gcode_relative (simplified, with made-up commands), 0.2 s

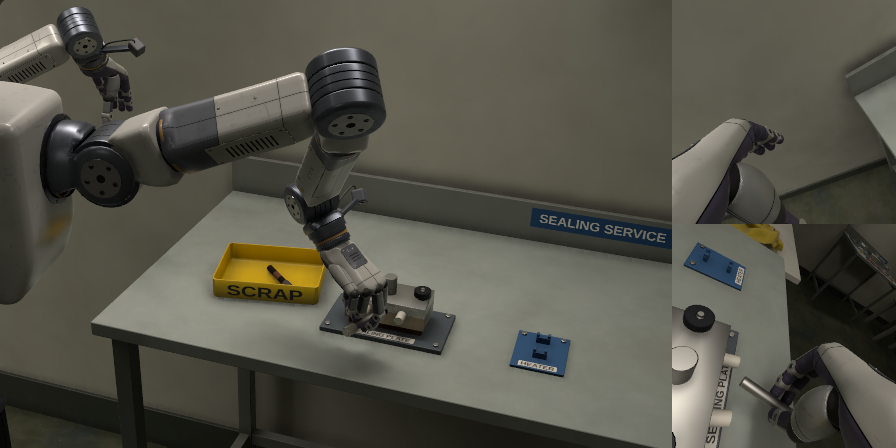R 234 -566 72, 1 -1 -100, -55 -84 0, 8, tips 15 34 125, 24 58 125, 6 57 125, -10 42 56, -22 42 51. L 625 -9 252, 0 0 -100, -100 0 0, 96, tips 15 12 123, 21 -106 124, 4 -106 125, -13 -107 122, -28 -104 102. Base. Camera -1049 -684 888, 89 12 -45, 14 -99 3

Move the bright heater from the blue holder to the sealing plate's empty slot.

T1 G91 G1 X5.8 Y-2.0 Z-11.1 A-0.1 B0.0 C1.0 S0.0
